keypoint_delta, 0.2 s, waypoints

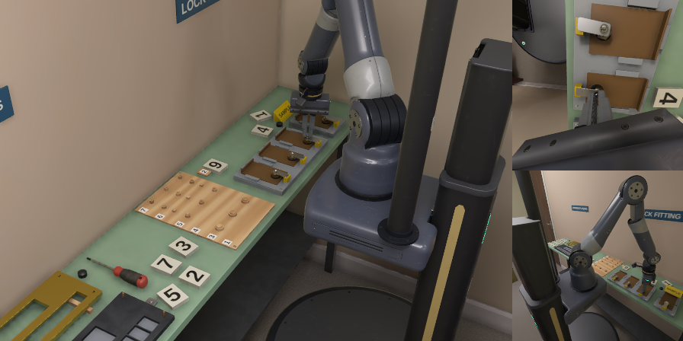R 173 962 1607, 0 100 -1, -99 0 11, 6. Base. Camera 1008, 1 57 82, 100 -2 0

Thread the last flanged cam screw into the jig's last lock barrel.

R501505500494500500506500498 B500500500
